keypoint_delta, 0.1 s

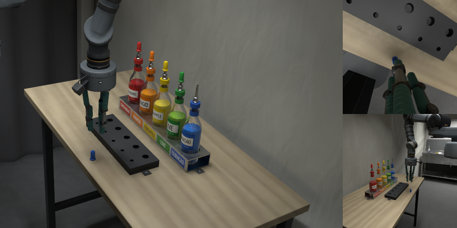R -152 767 1256, 1 100 0, 98 -1 22, 27. Camera 883, 4 49 87, 100 -9 0

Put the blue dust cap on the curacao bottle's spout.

R488534493500500498500500498
